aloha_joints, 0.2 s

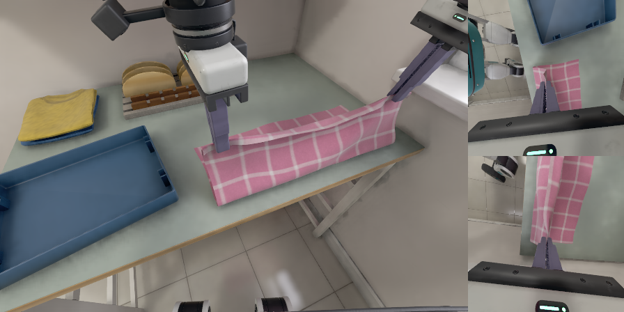R joints 126 55 -116 79 -71 91 -89, 521 -386 143, 10 6 -99, 94 33 12, 3. L joints 113 18 -88 99 -67 92 13, 386 11 143, 1 -5 -100, 94 34 -1, 3. Torso joints 205. Base. Head -2 50. Camera 147 -3 390, 64 -2 -77, -4 -100 0
[1.974, 0.316, -1.544, 1.735, -1.170, 1.599, 0.221, 0.02, 2.190, 0.967, -2.024, 1.377, -1.232, 1.590, -1.559, 0.02, 0.205, 0.000, 0.000, 0.000, -0.038, 0.873]

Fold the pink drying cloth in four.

[1.900, 0.328, -1.600, 1.667, -1.255, 1.560, 0.121, 0.05, 2.101, 0.895, -2.054, 1.300, -1.228, 1.450, -1.585, 0.05, 0.206, 0.000, 0.000, 0.000, -0.038, 0.873]
